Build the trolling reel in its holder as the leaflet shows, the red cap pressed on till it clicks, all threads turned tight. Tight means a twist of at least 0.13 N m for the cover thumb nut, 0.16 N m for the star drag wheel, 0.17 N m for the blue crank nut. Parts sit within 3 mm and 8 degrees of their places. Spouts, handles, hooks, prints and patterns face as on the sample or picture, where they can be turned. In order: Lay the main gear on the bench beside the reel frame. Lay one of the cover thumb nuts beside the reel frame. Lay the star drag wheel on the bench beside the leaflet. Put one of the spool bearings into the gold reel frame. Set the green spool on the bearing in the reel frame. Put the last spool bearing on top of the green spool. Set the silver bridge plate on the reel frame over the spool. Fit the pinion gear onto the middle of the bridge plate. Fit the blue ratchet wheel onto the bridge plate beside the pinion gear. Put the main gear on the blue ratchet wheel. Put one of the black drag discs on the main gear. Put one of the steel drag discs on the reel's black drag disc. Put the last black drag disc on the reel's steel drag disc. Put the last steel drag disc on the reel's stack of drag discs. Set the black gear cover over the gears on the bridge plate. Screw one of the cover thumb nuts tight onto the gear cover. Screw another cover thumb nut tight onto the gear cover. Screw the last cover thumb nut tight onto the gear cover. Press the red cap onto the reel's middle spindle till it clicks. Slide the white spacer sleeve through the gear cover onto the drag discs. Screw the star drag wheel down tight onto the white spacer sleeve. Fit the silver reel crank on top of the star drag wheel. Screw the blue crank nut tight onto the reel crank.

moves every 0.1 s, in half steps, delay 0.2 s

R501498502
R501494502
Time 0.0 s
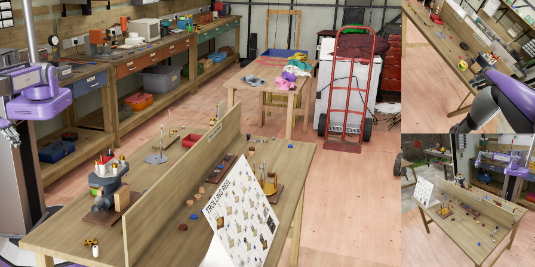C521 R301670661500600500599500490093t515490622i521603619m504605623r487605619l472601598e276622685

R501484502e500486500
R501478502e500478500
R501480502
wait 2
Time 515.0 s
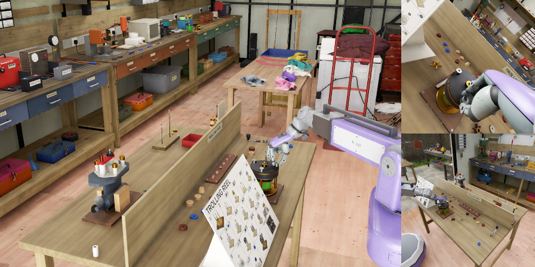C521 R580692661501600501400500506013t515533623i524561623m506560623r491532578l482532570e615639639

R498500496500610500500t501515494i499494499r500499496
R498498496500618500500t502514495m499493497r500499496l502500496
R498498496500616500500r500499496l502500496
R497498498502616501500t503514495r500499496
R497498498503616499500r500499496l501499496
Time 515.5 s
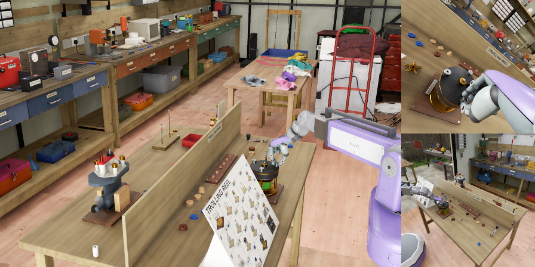C521 R580692661501600499416501554010t514535621i523561622m507559622r492531575l483531566e612639624

R497498498503616499500
R498498499501618498500t503513495i499495499r500499496l500499496
R497498501501618498500
R497498501501618498500r500499496l500500498
R497498501501616498500r500500496l500501498
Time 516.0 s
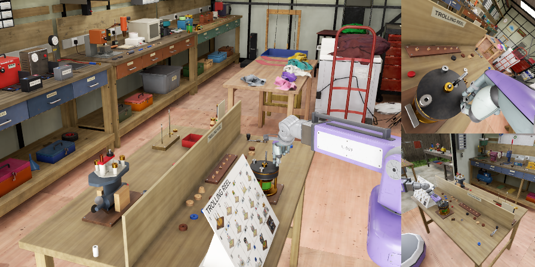C521 R580692661500600499507501600009t515536621i523561623m506559622r492529570l484530560e595639612

R500498500501618498500
R500498500501620498500
R500498500499618497500r500500497
R500498500498610499500
R500498500498574499500
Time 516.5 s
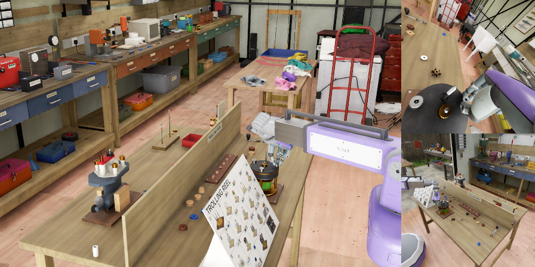C521 R580692661499600500587501549009t516535621i523561623m506558622r492529565l483531557e573639624

hold
hold
hold
R500498500500504500500t500506498i500497499m500497499r500500499
R500498500500498500500t499500500i500501500m500501500r500500501
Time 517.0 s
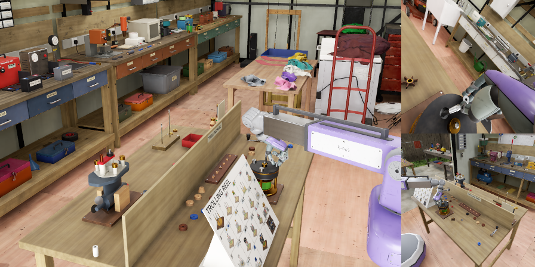C521 R580692661500600500600500500009t516535621i523561623m506558622r492529564l483531556e567640637

R500498500500460500500t500499500r499500500
R501498498500416500500r500500499
R501498498502390501500t500499500i500501500m500501500r500500499
R501498498502386501500t500499500
R500498500502386501500t500497500i500503500m500503500
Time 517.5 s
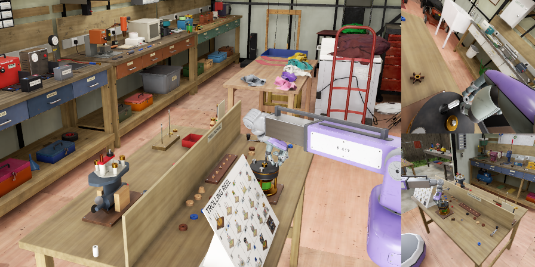C521 R580692661500600500599500515012t516534622i523562623m505560623r492529565l483531556e569640631

R501498498500384500500i500502500m500503499
R501500498502384501500
R503500499502384501500m500500499
R503498499501386503500m500501500r500500503l500500502
R503498499501386503500m501501501l500499506
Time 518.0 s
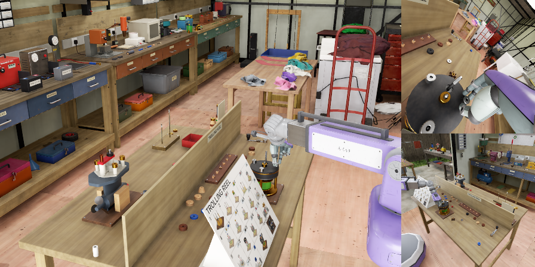C521 R579692661500600499543501590017t516531622i523565623m505563622r492529565l483531556e588639613

R503498499501386503500t499499500r499501509l500500506
R502498501501386503500r499501506l500501510
R501498503499386502500
R499498502498386503500t500501500i501499500m500499500r500502506l499502508
R499498502498384503500t500505500i501496499m500495500
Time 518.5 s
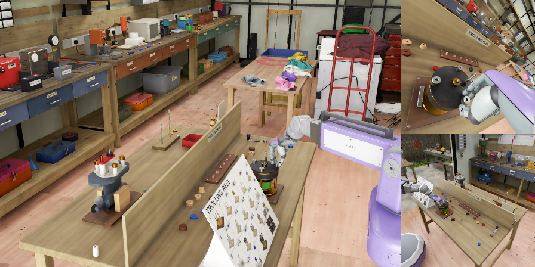C521 R580692660501600500449501586019t516531622i523565623m506565623r492529571l483531562e609639617

R498498499498390503500
R495498497497422501500i500496500m501501501
R497498498497468501500t500499500i500499500m500502500
R499498497497532501500i500499500
R499500497497582501500i500498500
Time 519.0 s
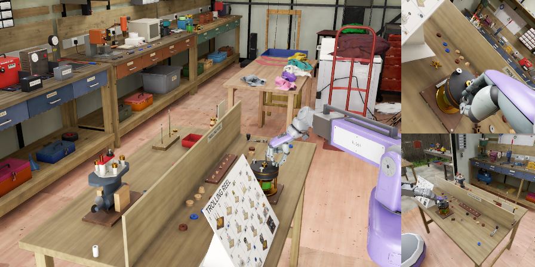C521 R580692661500600501401500510012t515533622i524561622m506560623r492531578l481532571e615639639

R499500497498610499500t500506499i499500500m500498500r500500499l501500500
R501498503500618500500t501511497i499498500m499495499r500499497l501499497
R499500506500620500500t501516495i499495499m498491496r500499496l502499496
R499500502500616500500m499490496r500499496
R497498501503616499500t501515494i499494498r500499496l502499496
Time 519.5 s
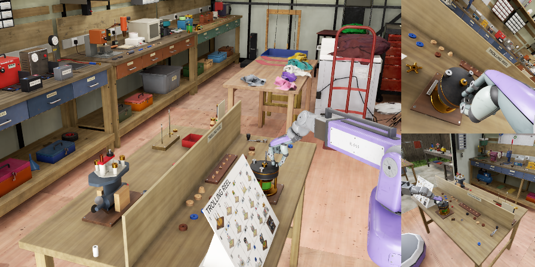C521 R580692660501600499421501562011t516535622i523560622m507562624r492531578l482532570e612639623

R499498502503618499500r500499496l501499496
R499498502501618498500r500499496
R501498503501616498500r500499496l501499496
R501498503501616498500t500514495r500499496l501500496
R502498501501618498500
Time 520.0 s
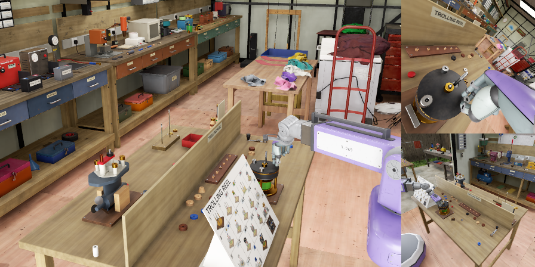C521 R580692660499600499507501600009t516536621i524559622m506561623r492529572l483531563e595639612

R502498501501618498500i499494499r500499496l500500498
R502498501499618497500r500499496l500500498
R501498498499618497500
R501498498498610499500
R501498498498572499500t500513495r500501498l500501499
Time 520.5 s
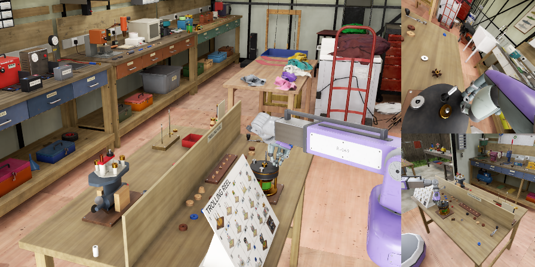C521 R579692661499600501582501558009t516536621i524559622m506561623r492528568l483530559e573639624

R501498498498530499500t500512495m500493497
R502498497t499509497i498496499m500494498r500501498
Rt499510496i498495499r499501498
Rt499511496
Rt500506498i500497499m500497499r500500499
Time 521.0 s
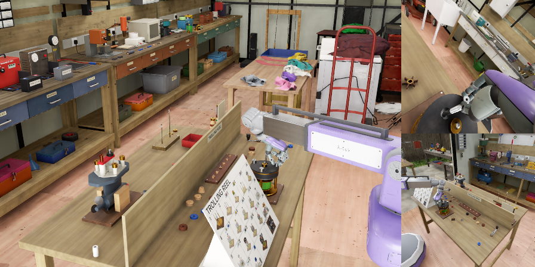C521 R579692661500600501600500499008t516536621i524559622m506560623r492528565l483531557e567640637

R501498498500502500500t500501500i501500500m500500499r500500501
R501498498500480500500t500499500i500501500m500501500
R501498498499436502500
R501498498499400502500t500499500i500501500m500501500
R501498498500386500500t500499500i500501501m500501500
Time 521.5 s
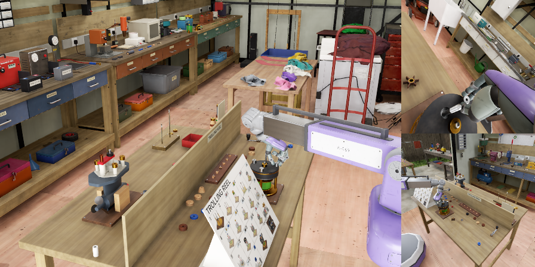C521 R579692661500600500600500507011t516534622i524560622m506562623r492529565l483531557e567640636

R500498500503384499500t500496500i500504501m500504500
R501498498502382501500
R501498498502382501500l500500501
R501498498502382501500m500500499r500500505l500500506
R501498498502384501500t499500500r500499506l500499507
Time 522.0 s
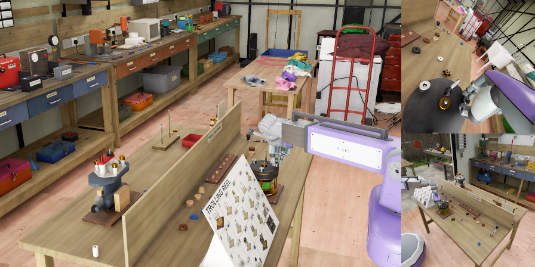C521 R579692661500600498552501585019t516531622i524564623m506566623r492529565l483531557e581639617

R503498499502384504500r499502509l500500506
R502498501502384504500l500500506
R503496502502384504500r499502505l500500505
R501496503502384501500r500501503l500502506
R501496503501382503500r500501502
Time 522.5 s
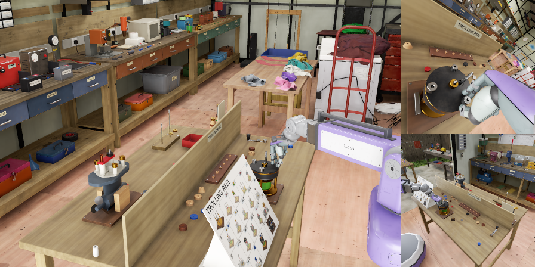C521 R580693660501600498467502594020t515530622i524565623m506565622r491530574l483531564e603639614

R501496503501384503500t500504500i500495499m500498500l500502503
R501496503501384503500t500505500i500493499m500496500
R497498498501404503500t500505500m502497501
R494498499499442502500t500500499i499500500m501504502l500500501
R497498498498500499500t501505498i499500500m500500499r500499498
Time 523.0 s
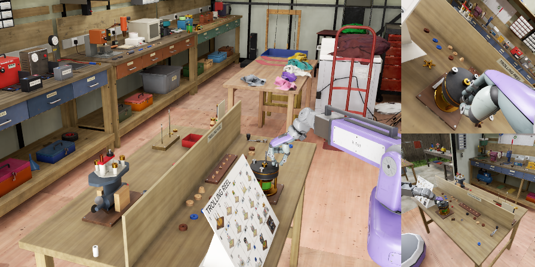C521 R581692661501600500402501518011t515534622i524562623m505558622r491532578l482532570e615639634

R498500499498560499500t502512496i499497499m500496498r500499496l501499497
R499500497500598500500t502516494i499494498m500494497
R500498500502614501500r500499496l502499496
R498498503500618500500t503514495m498493497r500499496l502500496
R499498502500618500500t502512496i499496499m499490496r500499496l501500496
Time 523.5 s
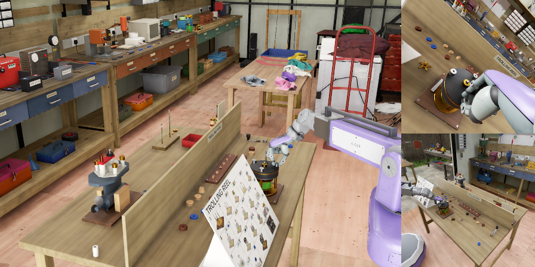C521 R580692660500600500410500544010t514535621i523559622m507561623r491531575l483531567e614639631

R499498502501616498500r500499496l501499496
R499498502503616499500r500499496l500499496
R499498502503618499500m499491496r500499496l501500496
R499498502503618499500
R499498502501618498500t500512496r500499496l500500498
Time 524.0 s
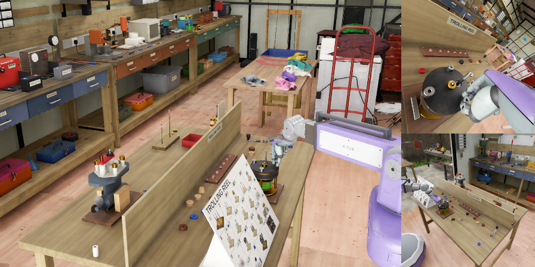C521 R580692661500600498478502597010t515535621i523559622m507561622r492529571l483530561e601639613

R500498500501616498500
R500498500501618498500r500500496l500500499
R500498500499616497500
R500498500499616497500
R500498500499616497500i500495499r500500497
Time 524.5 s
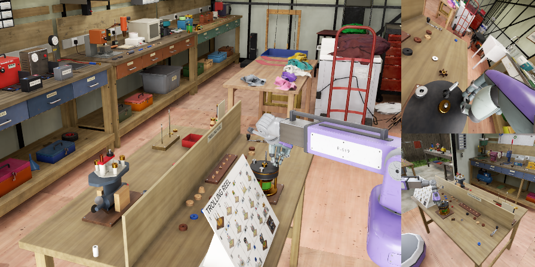C521 R580692661498600500576501565010t515535621i523559622m506561622r492528566l483531557e579639618

R501498498498594499500
R501498498498550499500
hold
hold
hold
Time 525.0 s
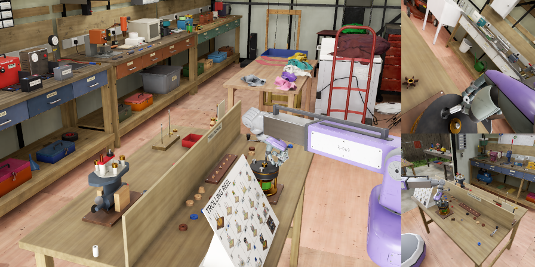C521 R580692661500600500600500499009t515536621i524559622m506560622r492528565l483531556e567640637

R501498498500502500500t500506498i499498499m500496498r500500499
R501498498500496500500t500501500i500501500m500501500r500500501l500500501
R501498498500460500500t500499500r499500500l500500499
R501498498500418500500r500500499l500500499
R501498498500392500500t500499500i500501500m500501500r500500499l501500500
R501498498502384501500t500499500i500501500l500500501
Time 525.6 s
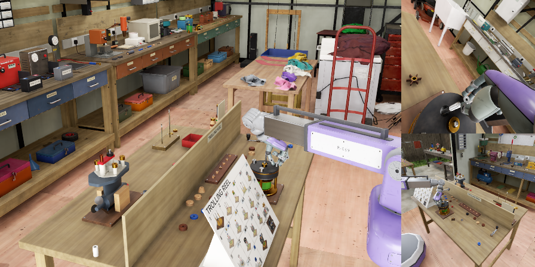C521 R580692661500600500599500515012t515534622i524561622m506562622r492528566l483531556e567640635

R501498498502384501500t499498500i500502500m500502500l500500501
R501498498502384501500i500501500
R501500498502384501500
R503500499502384501500t500498500i500501500r500500503l500500502
R503498499501384503500i500502500m500501500r500502506l500500508
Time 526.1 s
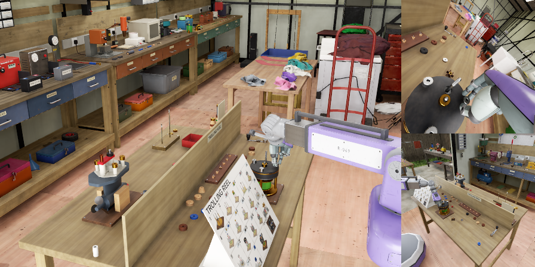C521 R579692661500600499543501590016t515532622i524563622m506564622r492528565l483531556e583639616

R502496501501386503500r500502509l500499509
R502496501501384503500m501501500r500501506l500501509
R502498501501386503500r500500505
R502498501501384503500r499501503l500501503
R501498503500384504500t500502500i499502500m500499500r499501503l499501505
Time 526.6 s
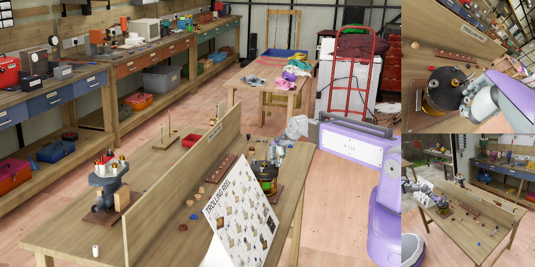C521 R580692661502600499450502586019t515530622i524564622m506565622r492530574l483531566e605639615

R499496502500382504500t500505500i499498500m500496500
R497496501498388503500i500495500r500501501l500501503
R494498499499422502500t500504500i500493500m501503501
R496498500499470502500t501502499i500503500m501500500
R499500497497532501500t501512495i499501499m500495498r500499497l501500498
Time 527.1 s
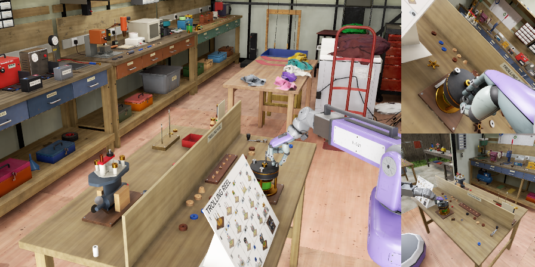C521 R580692661501600500402500517012t515534622i524563623m506560622r491531578l482532570e615639636

R498500499498582499500t502520491i499496498m499490496r500499496l501499496
R498500496500608500500t503523489i499492497m499490495r500499496l502499496
R497498498502616501500t504522491i499493498m499490496r500499496l502499496
R497498498500616500500r500499496l502500496
R496498500500618500500r500499496l501499496
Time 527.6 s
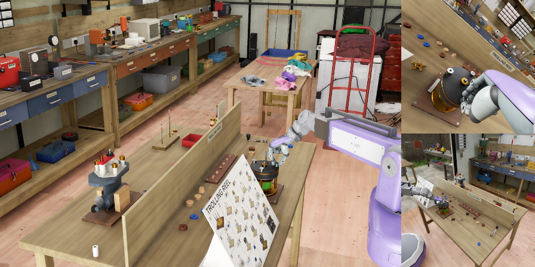C521 R580693661500600499415501553009t514536621i523561622m506559622r491531575l483531566e614640628

R496498500500618500500m499489495r500499496l501499496
R496498500503616499500r500499496l500499496
R495498501503616499500
R496498502501616498500i499493498r500499496
R496498502501618498500r500499496l500501499
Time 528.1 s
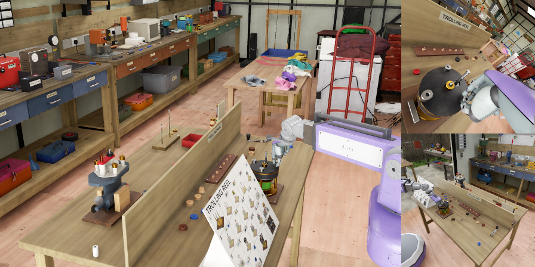C521 R580692660499600499497501600008t515537621i523561622m506559622r492529570l484530560e600639612

R496498502501618498500
R498498503501618498500r500500496l500501499
R498498503499618497500
R498498503499618497500
R499498502498610499500
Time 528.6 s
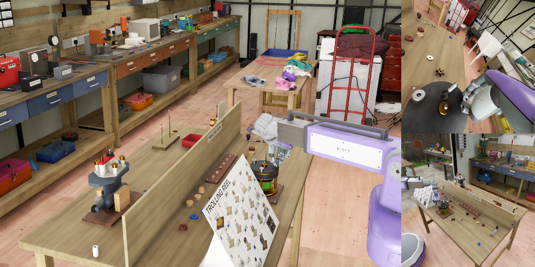C521 R580692661499600500582501558008t515537621i523561622m506559622r492528566l483531557e577640620

R501498503498574499500
Rm499488494r500501497l501500500
hold
hold
R502498501500502500500t502510496i499496499m500494497r500500499
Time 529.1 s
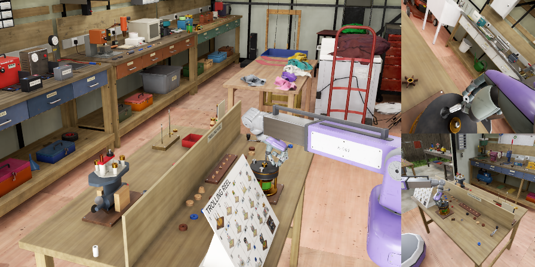C521 R579692661500600500600500500008t515537621i523561622m506559622r492529565l483531557e567640637

R502498501500498500500t500499500i500501500m501500500r500500501l500500501
R502498501500462500500m500501500
R500498500502418501500i500501500m500501500
R500498500502390501500t500500499i500501500m500501500
R501498498502384501500t500499500i500502500
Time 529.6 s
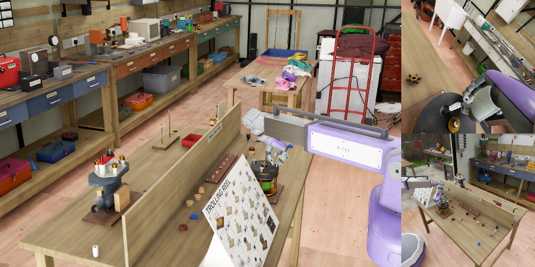C521 R580692661500600500599500515012t515535621i523562622m506560622r492529565l483531557e567640635

R502498501500386500500m500501500
R501500498502386501500i501500500
R501500498502384501500i500498500
R504498498502386501500t500500499
R503498499502386501500i499497500
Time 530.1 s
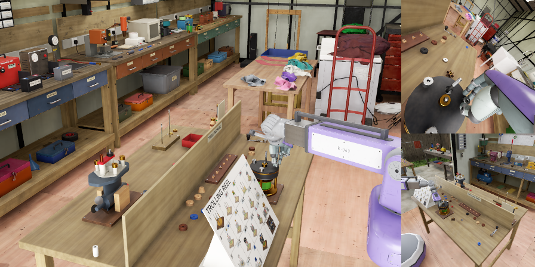C521 R579693661500600499543501590015t515533622i524564622m506562623r492529565l483531557e583639616

R501498498501386503500i500497500
R502498501501386503500t500501500
R502498501501386503500
R501498503499384502500
R499498502498384503500t500498501i500503501m501499500r499502513l499502514
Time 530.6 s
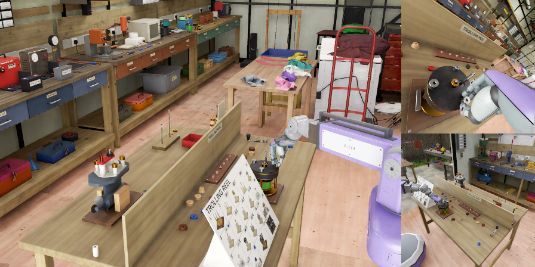C521 R580692661502600500450501586013t515533621i524560622m506562623r492529565l483531557e605639615

R499498502498384503500i500504501m501496500
R500498500498390503500t500508498i499500500m500497499r499502509l500501510
R497498498496422502500t501517494i499493498m500496498r500500498l501500500
R497498498497470501500t502523490i498489496m499492495r500499496l502499496
R497498498497532501500i499491497r500499496
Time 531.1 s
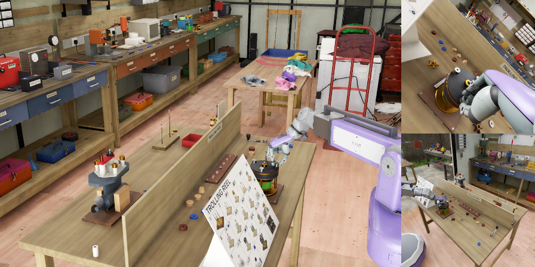C521 R580692661501600501402500517013t516532622i524563623m506559622r491531578l482532569e615640635

R497498498497582501500t502521491i499491498m500492497r500499496l501499496
R498498496497610501500t502521491i499491498m500494498r500499496l501499496
R497498498499616502500r500499496
R495498497500616500500m500493496r500499496l501500496
R495498497500618500500t504521491r500499496
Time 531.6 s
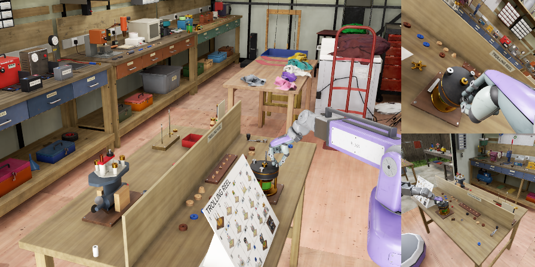C521 R580693661501600500411501545008t515536621i524560622m506557621r492529572l483530563e614640628

R496498500500618500500
R496498500502618501500m499492496r500499496l500500498
R496498500502618501500
R496498500503618499500
R496498502501620498500
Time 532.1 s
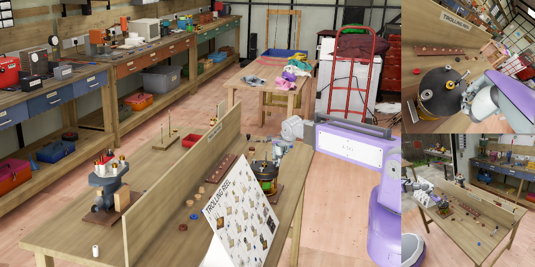C521 R580693661500600499497501600008t514536621i524560622m506558621r492528567l483530558e600639613

R496498502501618498500t506520491i498490497r500501498l500501499
R498498503500620500500
R498498503500618500500
R498498503498620499500m500492497r500501498
R499498502498612499500
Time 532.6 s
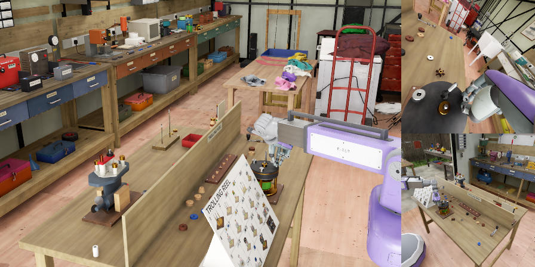C521 R580693661499600500575501566007t514536621i524560622m505558621r492528565l483531556e577640619

R499498502499574497500
hold
R499498502498508499500
hold
hold
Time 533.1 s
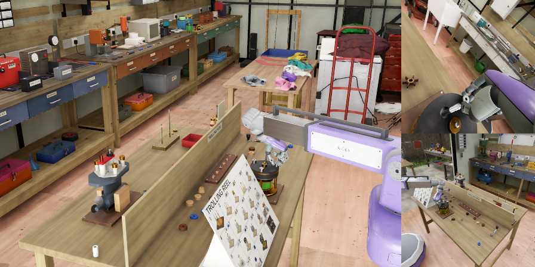C521 R579693661500600501600500501007t515536621i524560622m505558621r492529564l483531556e567640636

R502498501500504500500t503510496i499494498m500496498
R502498501500498500500t500499500i500499500m500499500r500500501
R502498501500462500500i500501500m500501500r500500501
R500498500502420501500r500500499
R500498500502392501500t501500500i500501500m500501500r500500499
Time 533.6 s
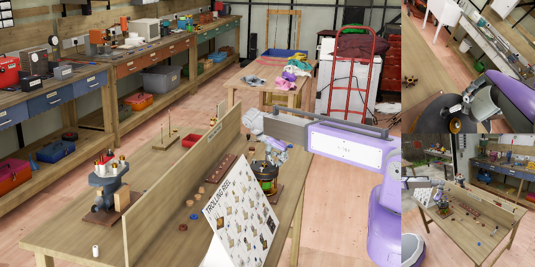C521 R580692661500600500600500502010t514535621i524561622m505558622r492529564l483531556e567640637

R500498500502386501500t500499500i500501500m500501500
R502498501500384500500t500498500i500503500m500502500
R500500500502384501500i500502500
R500500500502384501500t500499499i500500499m500502499
R501498498502386501500i500498499m500500499
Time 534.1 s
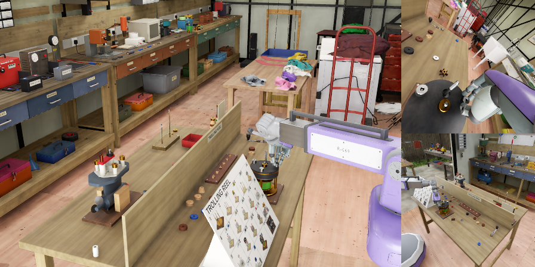C521 R580692661500600499560501580015t515533621i524563623m505561622r492529564l483531556e579639618

R501498498502386501500i500498500
R503498499501386503500r500500501
R502498501501384503500
R502498501501384503500
R501498503499384502500t500499501i500501500m500501501r500500503l500500502
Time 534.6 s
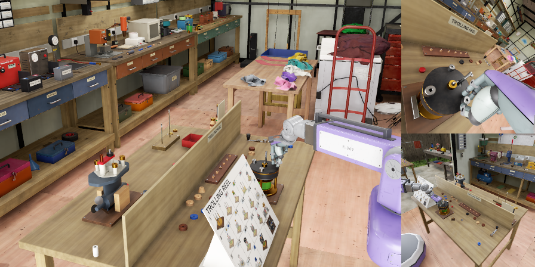C521 R580693661501600499467501594015t515532620i524562622m505562621r492529565l483531556e601639613

R499498502498386503500t500498502m501503502r499502513l499501514
R499496502498386503500t500502502i500498500m501499502l499501514
R500498500498392503500t500504501m501497501
R495498497497422501500t501506500i499502500m501498501
R497498498497468501500t501504499i499500500m500500499r500501500
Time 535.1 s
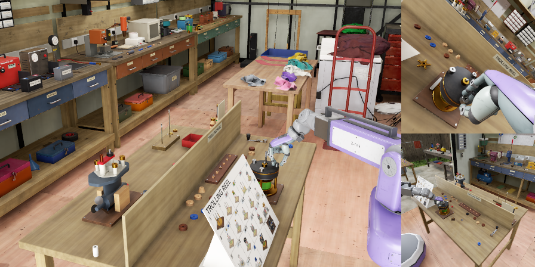C521 R581692661501600501404500527014t515532622i525563623m505559622r492530577l482532568e615640630

R497498498497532501500t501512495i499496499m500495497r500499497l501500498
R497498498497582501500t502520491i499491498m500492496r500499496l502499496
R498498496497608501500t502521491i499491498r500499496
R497498498499614502500t505521490i498492497m499492496r500499496l502499496
R497498498500616500500t505522491i498490498m499489496r500499496l501499496
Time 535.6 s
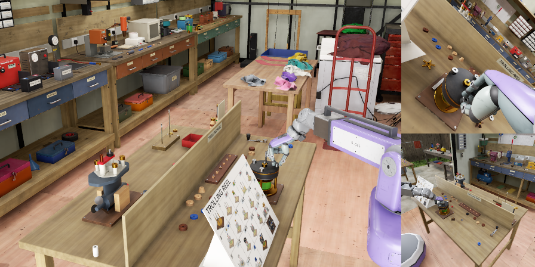C521 R580693661501600500407501536009t514535621i524560622m507558622r492530576l483531567e615640633

R497498498500618500500t505521492i498492498m499490496r500499496l501499496
R496498500500618500500t505522491i499490498r500499496l501499496
R496498500500618500500t505521491r500499496
R496498500501618498500t504518493i499493498m500492497r500499496l500500498
R496498500503618499500t504515494i499495499m500494497r500499496l500501498
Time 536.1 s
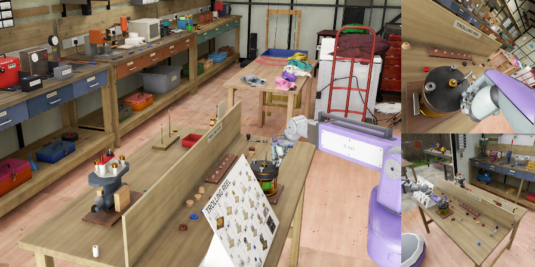C521 R580693661500600498478502597008t514536622i524559622m506557622r492529571l484530561e604639614

R497498501501618498500t504512496i499497499m500495498r500499496
R497498501501618498500t504511496i499498499m500495498r500500496l500501499
R496498502499618497500t504510497m500495498l500501499
R496498502499618497500t504509497m500496498
R496498502499618497500m500495498r500500497
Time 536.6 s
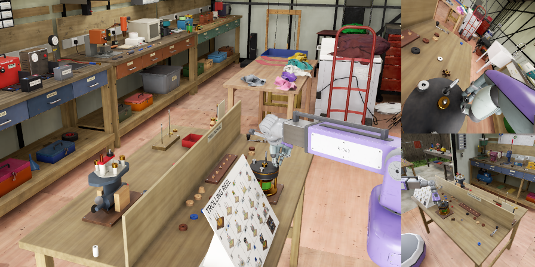C521 R580693661499600500568501573009t514535622i524560622m506558622r492528566l483531558e581640616

R499498502498610499500
R499498502498574499500
Rt504511496i499496499m500493497r500501498
Rm500492497
R500498500500502500500t505511496
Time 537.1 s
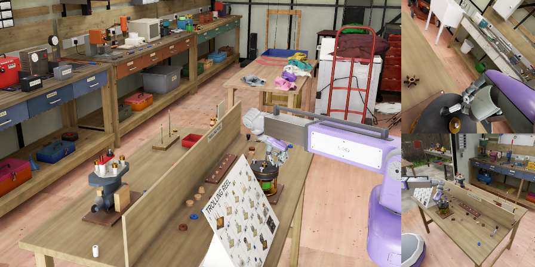C521 R580692661499600500600501501009t514535622i524560622m506559623r492528565l483531557e567640636

Rt505512496i499495499m499491496
Rt505514495i499494499m499490496
R500498500500502500500t503507498i499497499m499495498r500500499
R500498500500504500500t500499500i500501500m501500500r500499500l501500500
R500498500500482500500m501501500r499500500l501500500
R500498500500438500500t500499500i500501500m501501500r500500499l499500500
